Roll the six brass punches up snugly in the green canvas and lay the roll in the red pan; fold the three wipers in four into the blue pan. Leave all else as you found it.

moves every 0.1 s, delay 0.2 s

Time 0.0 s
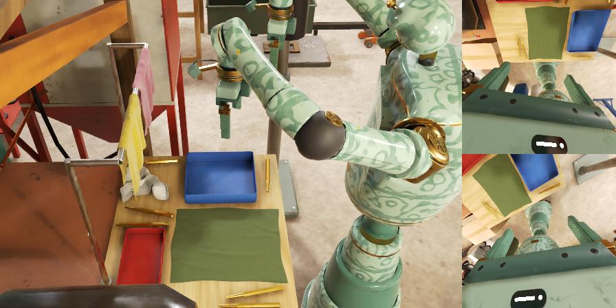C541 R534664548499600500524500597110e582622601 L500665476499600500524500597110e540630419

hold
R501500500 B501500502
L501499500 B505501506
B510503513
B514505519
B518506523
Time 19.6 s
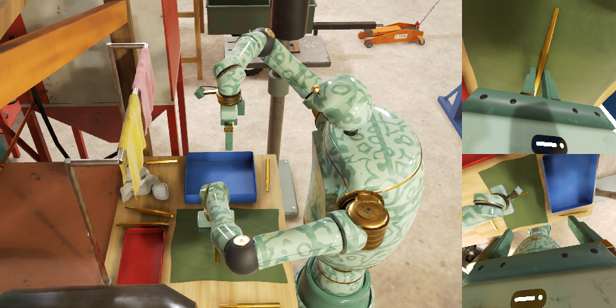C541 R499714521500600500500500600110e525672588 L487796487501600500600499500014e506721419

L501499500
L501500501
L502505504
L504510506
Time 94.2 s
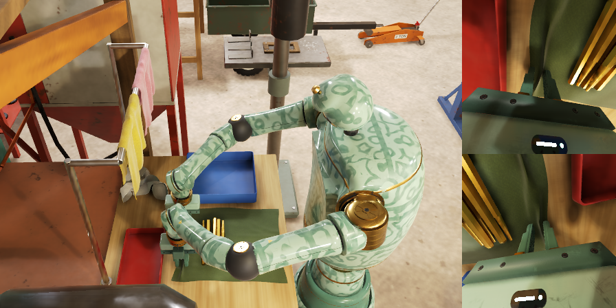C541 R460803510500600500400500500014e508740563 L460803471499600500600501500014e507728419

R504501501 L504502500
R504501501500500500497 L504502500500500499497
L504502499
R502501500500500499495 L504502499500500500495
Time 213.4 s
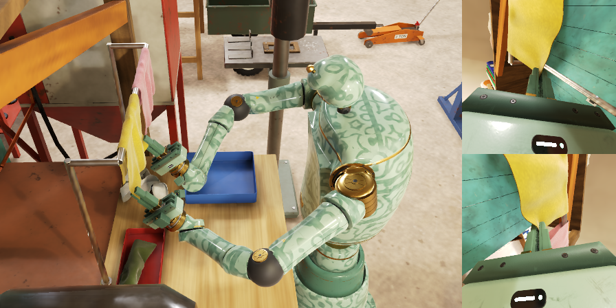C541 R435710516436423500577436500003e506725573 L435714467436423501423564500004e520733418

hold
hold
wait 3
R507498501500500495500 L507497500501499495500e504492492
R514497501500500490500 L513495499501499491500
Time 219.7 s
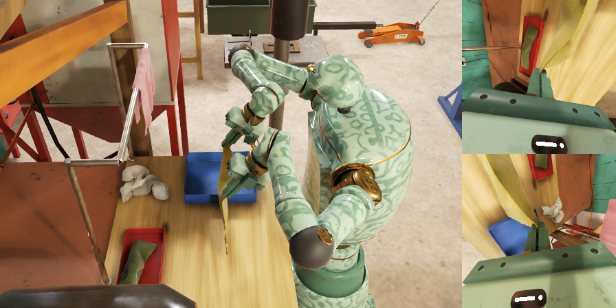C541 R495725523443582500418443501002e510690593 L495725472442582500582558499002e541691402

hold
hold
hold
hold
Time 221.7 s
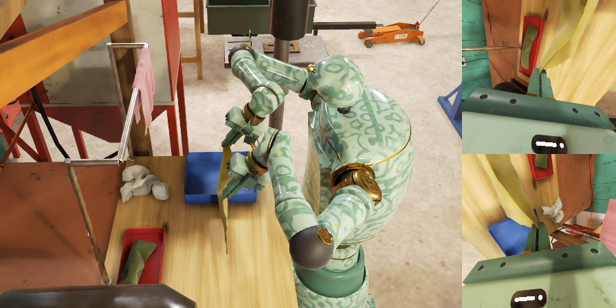C541 R495725523443582500418443501002e510690593 L495725472442582500582558499002e541691402

hold
R501505500500500498500 L501506500500500498500
R501511500500500497500e496511500 L501511500500500496500
R500513500500500496500e495514501 L500513500500500496500
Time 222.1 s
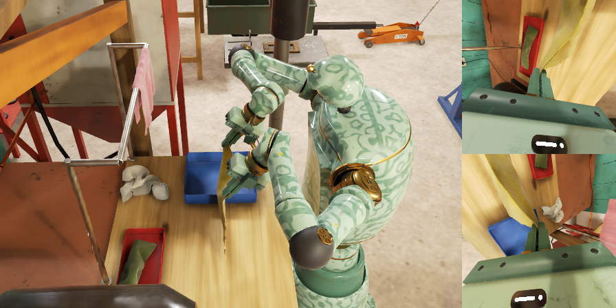C541 R495726523444583500417444501002e510690593 L495726472443582500582557499002e541692402

R500513500500500496500e496512500 L499513500500500496500
R500513500500500496500e497511501 L500512500500500496500
R499513500500500496500e497512499 L499512500500500496500
R496512501500500496500 L495512500500500496500
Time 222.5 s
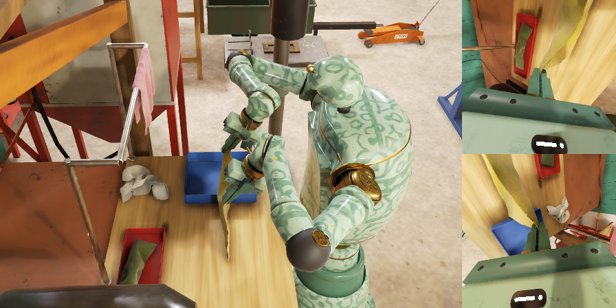C541 R495732523448586500414448501002e508696593 L495732472449586500586551499002e539694402

R492511501500500497500 L491512500500500496500
R486511500500500496500 L487511501500500497500
R483512500500500496500 L484511500500500497500
R481512500500500497500 L481511500500500497500
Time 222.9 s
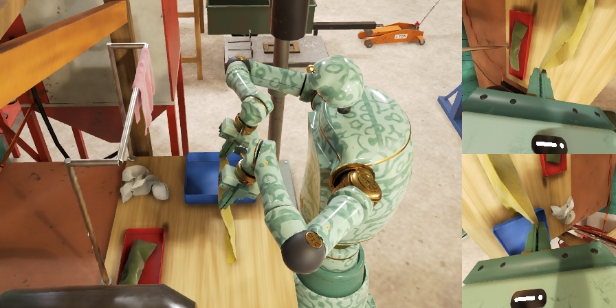C541 R490738523455589500411455501002e507702594 L490738472454589500589546499002e536697403

R481512500500500497500 L481512500501500497500
R482513500500500498500e498522498 L482513500501500497500
R482514500500500499500e498524497 L482513499
R480515500500500499500 L480514500500500499500
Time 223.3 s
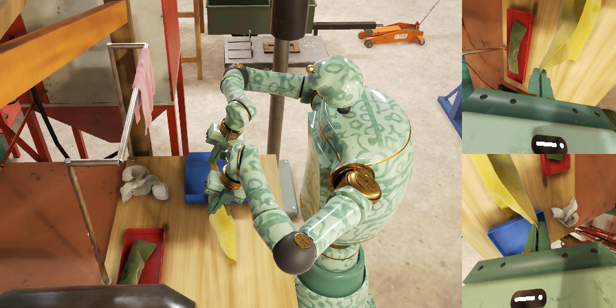C541 R482743523458591500409458501002e505711594 L483743472459591501591541500002e532701405

R479515500500500499500 L479516500
R478516500500500499500 L478516500500500499500
R478517500500500499500 L478516500
R478517500 L478516500500500499500
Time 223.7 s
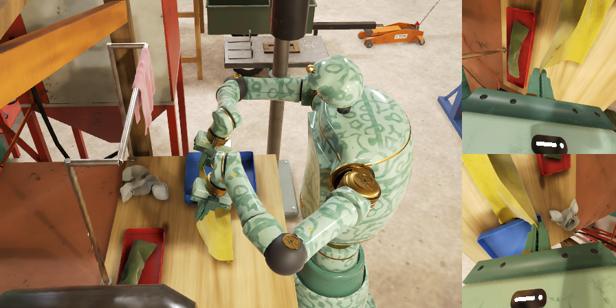C541 R473750523461592501408461501002e505721592 L473751472461592501592539500002e528706408

R479517500500500499500e502522493 L478517499
R479517500 L479517500500500499500
R480517500500500499500 L480517500
R482517500 L482517500500500500500
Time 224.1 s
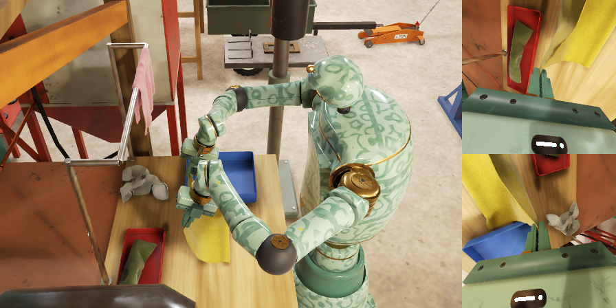C541 R462759523463593501407463501002e506730589 L462759472463593500593537499002e523711412

R484516500 L484516500500500499500
R487515499499500499500 L486515500
R489515499 L489514500500500499500
R492514500500499499500 L493513500500500499500
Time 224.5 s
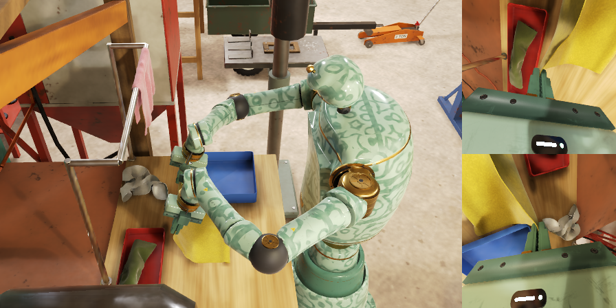C541 R455766524465594500406465501002e507735585 L455766472464593500593536499002e520715415

R497513500 L496512500
R501511500500500501500 L501512500500500501500
R505509500500500503500 L505510500500500503500
R510509500500500504500 L510509500500500504500
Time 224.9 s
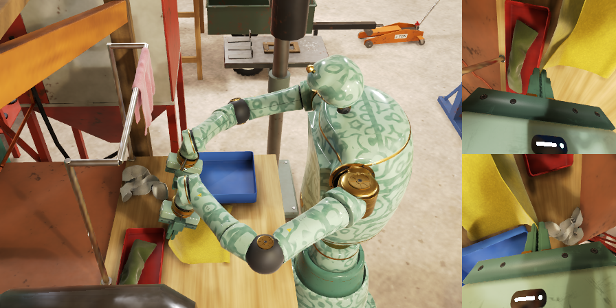C541 R453772523464593500407464500002e507738585 L453773472464593500593536500002e519718417

R513509500500500504500 L514509500500500504500
R515509500500500503500 L515509501500500503500
R516510500500500503500 L516510500500500503500
R515510501500500505500 L516511500500500505500
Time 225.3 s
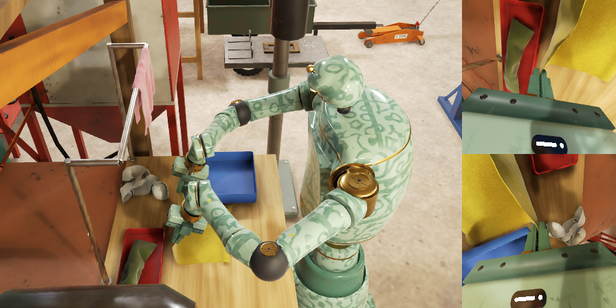C541 R458776523459591500409459500002e509743588 L458776472459591500591541500002e522721413

R516511500500500506500 L515511500500500506500
R516512500500500507500 L516512501500500507500
R517513500500500507500 L517513500500500507500
R518512500500500507500 L518513500500500507500
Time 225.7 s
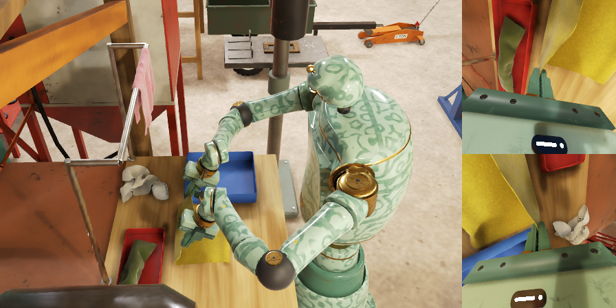C541 R465781523451587500413451500002e511748592 L465782472451587500587549500002e526725409

R517513500500500507500 L518513500500500508500
R516512500500500508500 L516512501500500508500
R515511500500500507500 L514511501500500507500
R513511501500500506500 L513510501500500505500
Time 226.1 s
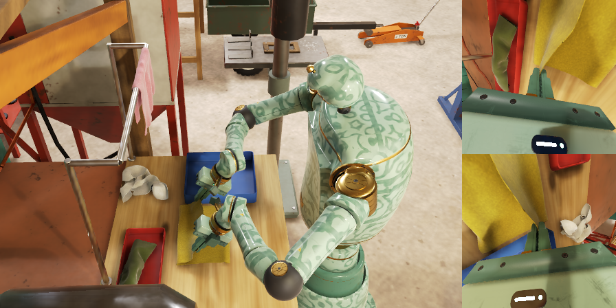C541 R473788523440580500420440500002e514753594 L473788472440580501580560500002e530730405

R511510501500500504500 L512510500500500504500
R511510500500500503500 L511510500500500503500
R510509500500500503500 L510509500499500503500e503505499
R509508500500500503500 L509509500499500503500e503505499
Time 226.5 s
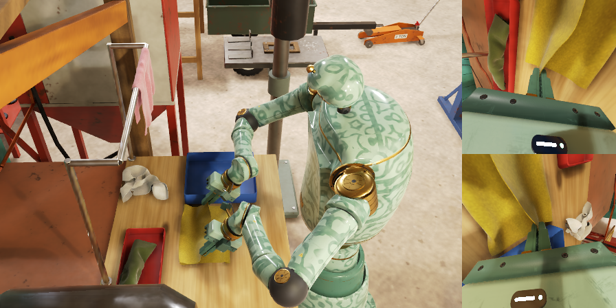C541 R477792523436577500423436500002e517758595 L477792472436577501577564500002e533734404

R508507500500500503500 L508508500500500503500e503506500
L505504500
R502501500 L501501500500500501500
hold
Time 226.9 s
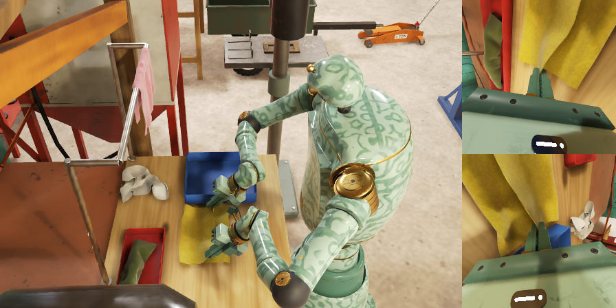C541 R480795523433574500426433500002e519760595 L480795472433575500575567500002e534736404

hold
R493488500500500499500 L495488500500500498500
R487477500500500497500 L488476500500500497500
R487473500500500496500 L487472499500500496500
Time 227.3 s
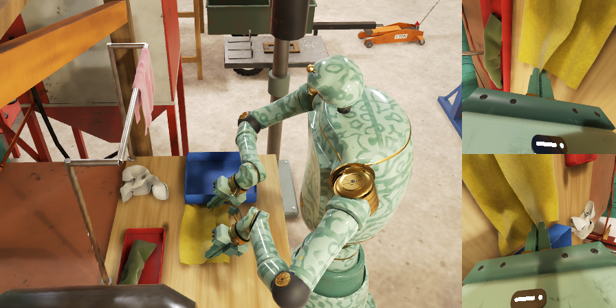C541 R479793523434575500425434500002e518759595 L479794472434575500575566500002e534735404

R489473500500500496500 L489473499500500496500
R491472500500500496500 L491473499500500496500
R493472500500500497500 L493473500500500496500
R495473499500500497500 L495472500500500496500
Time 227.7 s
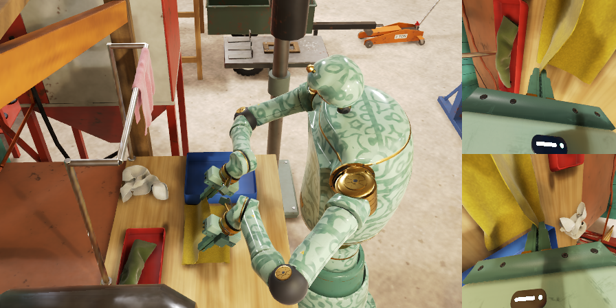C541 R474781523439579500421439500002e514753594 L474782472439579500579561500002e532728404

R497473499500501496500 L498472499500500496500
R500472499500501497500 L500472498500500497500
R503472500500500497500 L502472498500500498500
R505471500 L505471499500500498500
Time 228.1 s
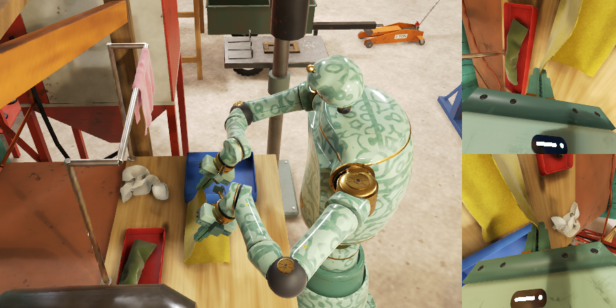C541 R473769523443582500418443501002e510745592 L473770471443582500582557500002e531721404

R506471499500500498500 L506471499500500498500
R507471499500500497500 L507471498500500497500
R509471499500500497500 L509472498
R510472499500500498500e495471497 L510472498500500498500e504480499
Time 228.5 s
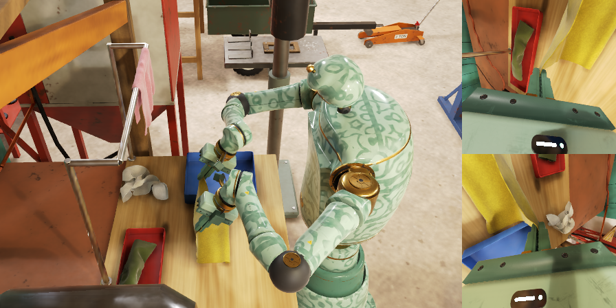C541 R475757523446584500416446500002e507733592 L475757471446584501584554499002e532714403

R510474499500500498500e497473497 L510473498500500497500
R510474499500500497500e498471498 L511475499500500497500
R511476499500500497500e499472499 L511477499500499498500
R512478500e500474499 L511478499
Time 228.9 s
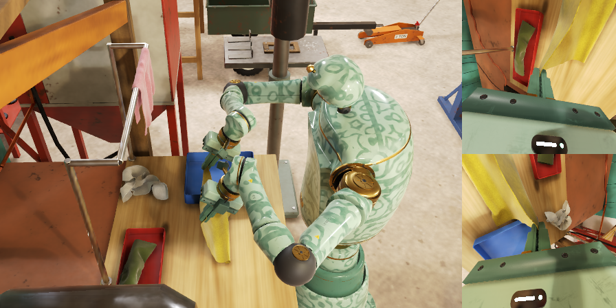C541 R480745522449586500414449500002e505720591 L480745470449586501586551499002e534706402

R512479500e501474500 L512478499500500499500
R513480500e502475499 L513480499
R514481500e503475499 L514481499
R516482500e503478499 L516482499
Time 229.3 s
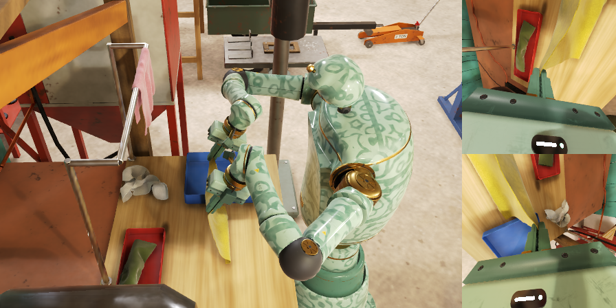C541 R485735522450586500414450500002e505709591 L485736469450586501586550500002e537700401

R517483500 L517483500
R518484500 L517484500
R517486500 L517486500
R511491500 L511492500
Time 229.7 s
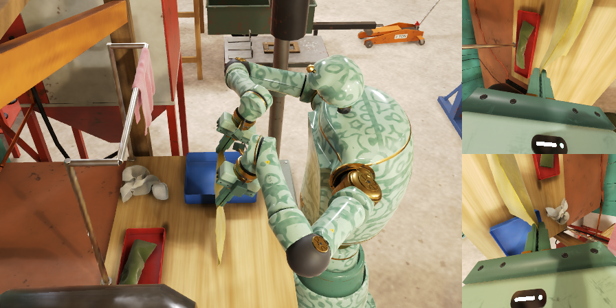C541 R493728522449586500414449500002e507698591 L493728469450586501586550500002e540695400

hold
hold
hold
hold
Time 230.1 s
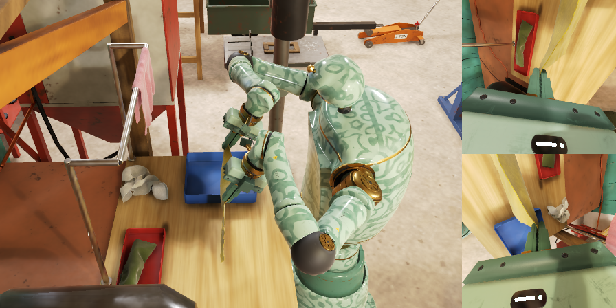C541 R495726522450587500413450500002e508695591 L495726469450587501587550500002e542694400

R506500500500500496500 L507500500500500496500
R511501500500500492500 L511500500500500493500
R511500500500500491500 L511500500500500491500
R509500500500500492500 L509500501500500491500
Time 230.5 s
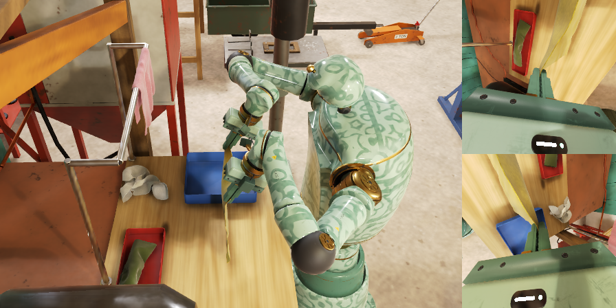C541 R498726522455589500411455500002e508694591 L498726469454589500589546500002e542693400

R507500501500500492500 L507501501500500491500
R506501501500500491500 L505501500500500491500
R504501500500500491500 L504500500500500492500
R503501500500500492500 L503500500500500492500
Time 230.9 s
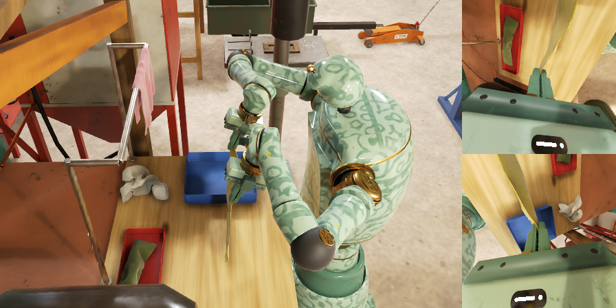C541 R501726522467594500406467500002e509694591 L501727469467594500594533500002e541691401

R500502500500500495500 L501502500
R497503500e500500500 L497503500
R493504500e500500501 L493504500
R491505500e498504501 L491505500
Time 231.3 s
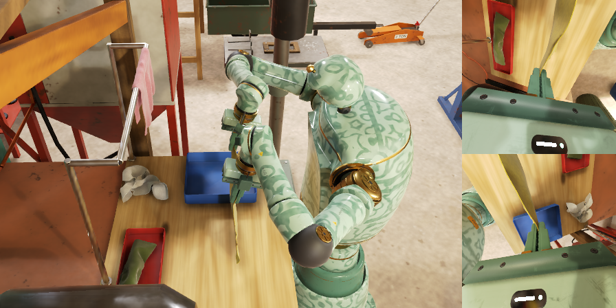C541 R501728522474597500403474500002e508694591 L501728469474597500597526499002e540691402

R489507501e498509500 L489507500
R487507501e497511499 L488507500
R487508500500500501500e497512500 L487508500
R487509500e497512498 L486508500500500501500
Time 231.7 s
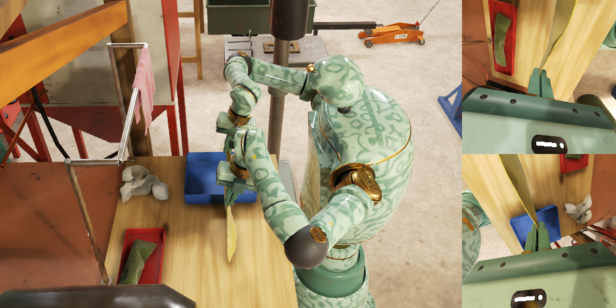C541 R495731522474597500403474500002e507697592 L495731469474597500597526500002e538693403

R485509500500500502500e497513498 L485509500500500502500
R484510500e497515498 L484510500500500502500
R483511500500500502500e497517498 L483511500500500502500
R483512500 L483512500500500502500
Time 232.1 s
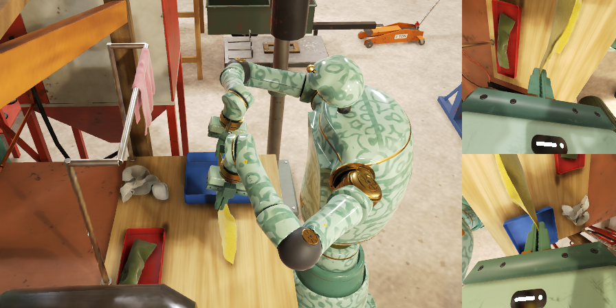C541 R489735522472596500404472500002e506703591 L489735469472596500596528499002e534696404

R482513500500500502500 L482513500500500502500
R481514500 L481513500500500502500
R481515500500500502500 L481515500500500502500
R479516500500500502500 L479516500500500502500
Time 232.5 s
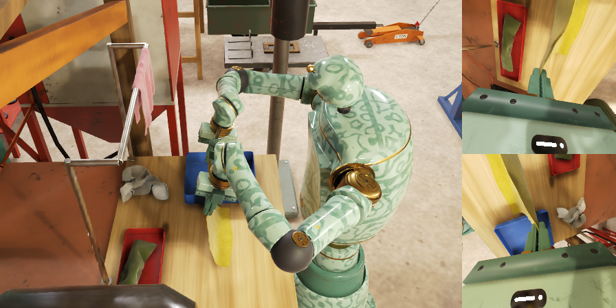C541 R480741522471596500404471500002e505711590 L480741469470596500596530500002e531701406

R478517500500500502500 L478516500500500502500
R478518500e500525493 L477517500500500502500
R478519500499500502500 L478518500500500502500
R478519500 L478519499500500502500
